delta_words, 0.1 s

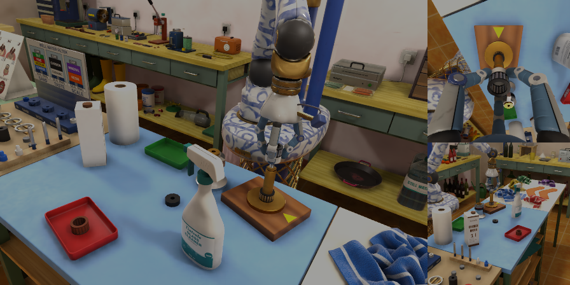R 160 340 606, 0 100 0, -99 0 -17, 29, tips 0 -23 146, 20 11 146, -20 11 146. Base. Camera 502, 3 47 88, 100 -6 0

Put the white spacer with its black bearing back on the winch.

R down 12 tipaway 0 close 15t500510496i487493494m515493493 B500500500
